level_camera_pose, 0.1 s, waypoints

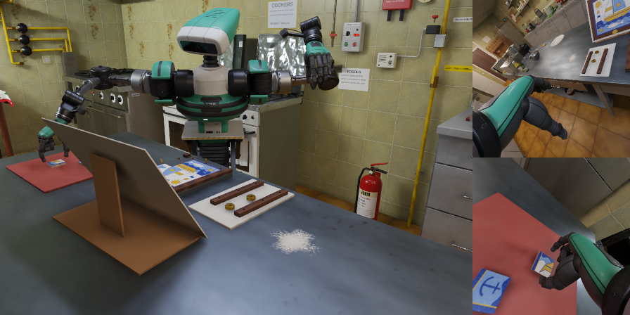R -670 426 1227, -1 100 -2, -69 -2 -73, 42, tips 15 8 124, 15 86 125, 7 44 74, -10 40 66, -22 39 60. L 263 161 1255, 1 99 -16, -3 16 99, 96, tips 15 12 123, 21 -106 124, 4 -106 125, -13 -107 122, -28 -104 102. Base. Camera 468, 0 34 94, 100 1 0
R333606557499600498431498427042t500500500i500500500m500500500r500500500l500500500 L566540564501599484497516599096t500500500i500500500m500500500r500500500l500500500 B500500500

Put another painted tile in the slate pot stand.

R333610557499600498431498427034t500505500i500492500 L566540564500599486496514599096
